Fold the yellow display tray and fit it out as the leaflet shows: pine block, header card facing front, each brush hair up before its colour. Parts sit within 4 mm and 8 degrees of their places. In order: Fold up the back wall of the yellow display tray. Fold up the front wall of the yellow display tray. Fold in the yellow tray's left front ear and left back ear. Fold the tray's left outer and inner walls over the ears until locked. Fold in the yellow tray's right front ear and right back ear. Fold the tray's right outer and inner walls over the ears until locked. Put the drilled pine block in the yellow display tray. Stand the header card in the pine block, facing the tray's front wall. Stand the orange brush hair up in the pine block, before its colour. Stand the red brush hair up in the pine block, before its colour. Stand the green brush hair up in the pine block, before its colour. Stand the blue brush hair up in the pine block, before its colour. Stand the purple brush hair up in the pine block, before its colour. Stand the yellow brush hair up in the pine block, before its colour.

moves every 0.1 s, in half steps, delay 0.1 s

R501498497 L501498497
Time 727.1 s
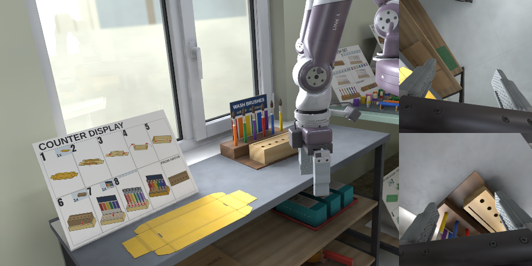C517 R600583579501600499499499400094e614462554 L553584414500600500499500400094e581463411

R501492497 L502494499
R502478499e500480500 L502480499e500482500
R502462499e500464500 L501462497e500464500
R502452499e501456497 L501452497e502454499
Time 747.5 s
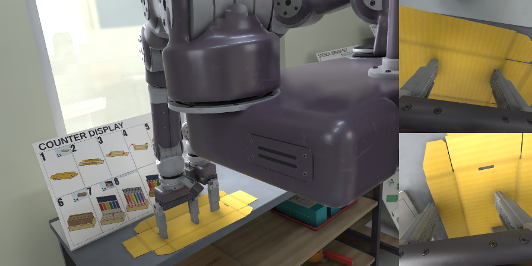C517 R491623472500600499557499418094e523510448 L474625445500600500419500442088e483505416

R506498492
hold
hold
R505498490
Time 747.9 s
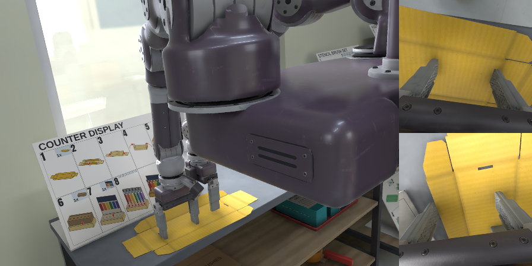C517 R492623472500600499557499418094e523509448 L474625445500600500419500442088e483505416

R507494489
R508492487497500497500
R508490487494500496500
R510490484
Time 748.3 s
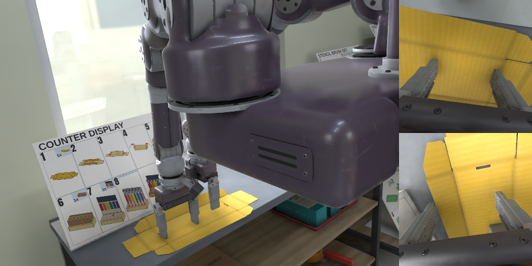C517 R492621471501600498557498418094e522507448 L474625445500600500418500442088e483505416

R512490484495498497500
R513490481
R514490479
R515492476
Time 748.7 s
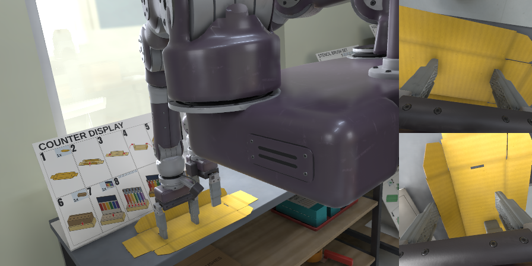C517 R493618470501600497557497418094e522503448 L474625445500600500418500442088e483505416

R517494475
R519496475
R519498475
R517502475
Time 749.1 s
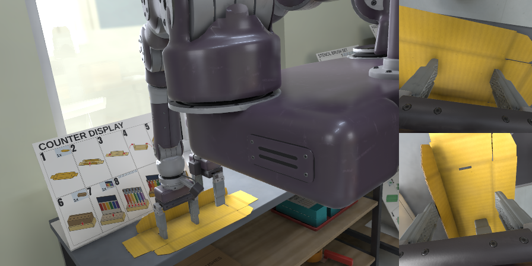C517 R496616465501600497557497418094e522498447 L474625445500600500418500442088e483505416

R517506475
R516508478
R515514481
R512518484
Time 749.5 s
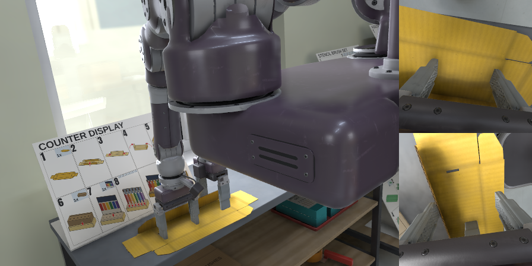C517 R499617461501600497557496418094e521497446 L474625445500600500418500442088e483505416

R510518486
R508516491
R503512497
R494492508
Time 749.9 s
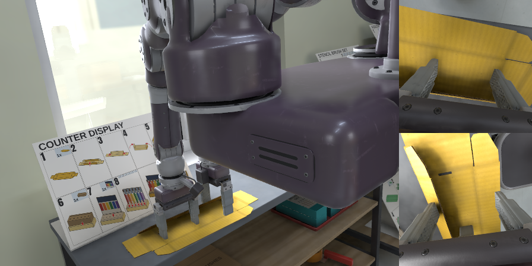C517 R500620459502600497557496418094e521499445 L474625445500600500418500442088e483505416

R486470521
R483462525503500501500
R490468514508500504500 L499516498
R514484479506500504500 L499504498
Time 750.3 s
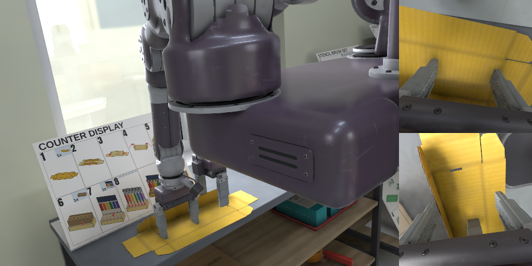C517 R498614463501600498557498418094e521495446 L474625445500600500418500442088e483505416

R537508446 L495492504
R531544454503500501500 L484490522
R517568475505500503500 L475494533
R507548489 L480500523500498500500
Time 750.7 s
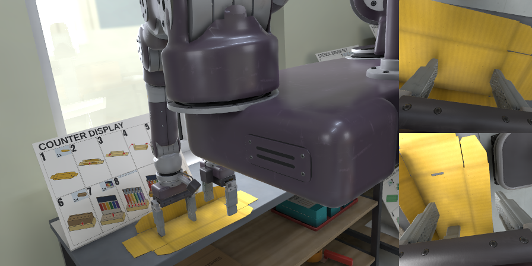C517 R503620455499600501557501418094e521494443 L472624448500600500419500442088e482505416

R503516497 L493506511
L499514503
L501520497
L501520497
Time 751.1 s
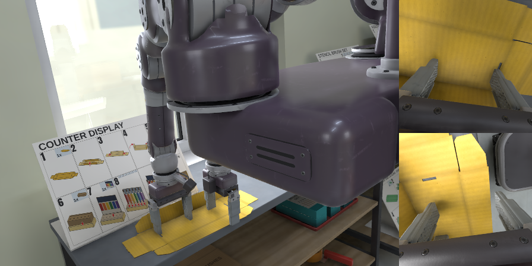C517 R504624454498600502557502418094e521499442 L469625451500600500419500441088e481508416

hold
hold
hold
R499508503505502503500
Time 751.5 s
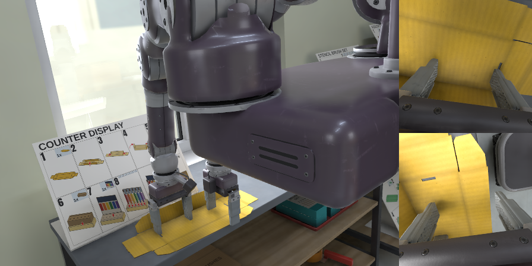C517 R504624454498600502557503418094e521500442 L469625451500600500419500441088e481509416

R495514504510502505500
R492510507
R489500512503500503500
R491496511501500502500
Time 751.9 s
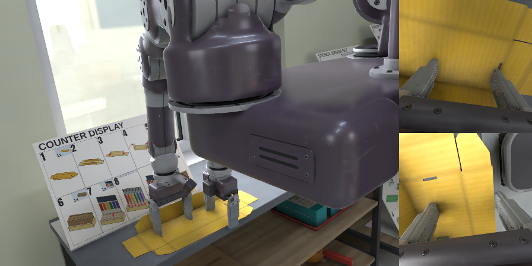C517 R503626456496600507556508418094e521502440 L469625451500600500419500441088e481509416

R493492511
R492490509
R492490507
R492490507
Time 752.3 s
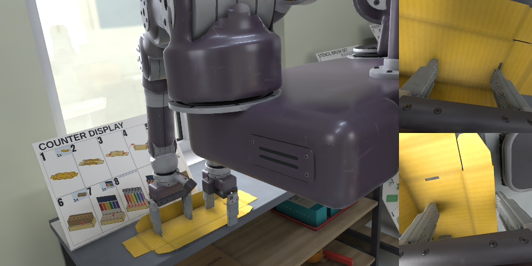C517 R503625456496600506557508418094e521501441 L469625451500600500420500440088e481509416

R492490507
R492490507
R490488509
R490488509
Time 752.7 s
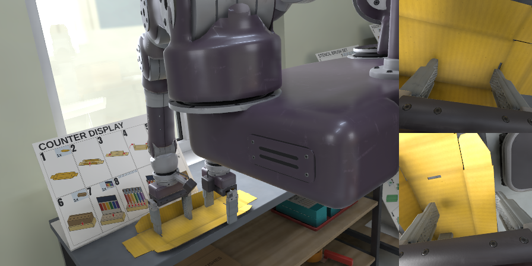C517 R502623457496600506557508418094e521500441 L469625451500600500420500440088e481509416

R490488509
R490488509
R489488510
R489486510
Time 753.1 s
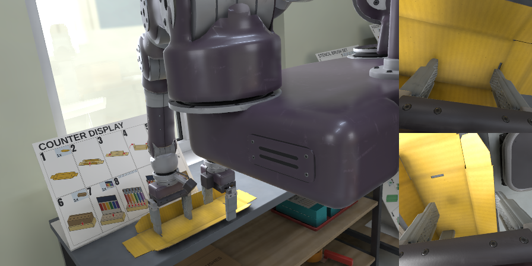C517 R502621458496600506557507418094e521498442 L469625451500600500420500440088e481509416

R485484513
R486484515
R485484518503502503500
R483486520
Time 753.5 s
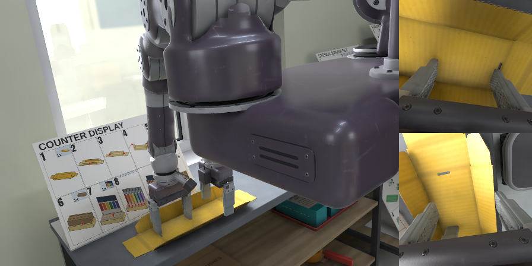C517 R501618459496600506557507418094e521496443 L469625451500600500420500440088e481509416

R482486523506502504500
R481488525506502506500
R481492525509500508500
R481496525509500508500
